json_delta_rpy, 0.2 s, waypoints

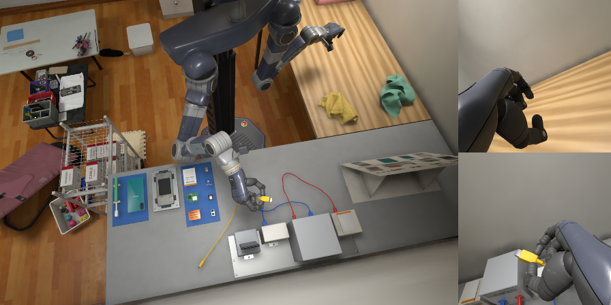R 565 -321 330, 67 50 -55, 60 -80 1, 5, tips 19 32 107, 18 59 109, 7 45 62, -10 42 56, -22 41 51. L 158 559 188, 5 50 -86, -9 -86 -50, 16, tips 17 -25 106, 17 -69 108, 7 -43 74, -10 -40 66, -21 -39 59. Base. Camera 660 -530 1157, -33 25 -91, 63 78 -1

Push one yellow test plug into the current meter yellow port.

{"right": {"position": {"x": 23.6, "y": 64.1, "z": -51.0}, "rotation": {"roll": 1.3, "pitch": -1.7, "yaw": -3.3}, "grip": 0.00, "thumb": {"thumb_x": 0.2, "thumb_y": 6.2, "thumb_z": -3.2}, "index": {"index_x": 1.5, "index_y": -9.0, "index_z": -4.9}, "middle": {"middle_x": 0.0, "middle_y": -0.7, "middle_z": 0.5}, "ring": {"ring_x": -0.5, "ring_y": -1.4, "ring_z": 0.2}, "little": {"little_x": 0.7, "little_y": -0.9, "little_z": 0.5}}, "left": {"position": {"x": 0.0, "y": -0.1, "z": -0.2}, "rotation": {"roll": 0.1, "pitch": 0.0, "yaw": 0.0}, "thumb": {"thumb_x": 0.1, "thumb_y": 0.2, "thumb_z": 0.9}, "index": {"index_x": -0.3, "index_y": -0.1, "index_z": 0.0}, "middle": {"middle_x": 0.0, "middle_y": 0.0, "middle_z": 0.1}, "ring": {"ring_x": -0.1, "ring_y": -0.1, "ring_z": -0.6}, "little": {"little_x": -0.5, "little_y": 0.1, "little_z": -0.5}}, "base": {"forward": 0.0, "left": 0.1, "turn_left": 0.0}}
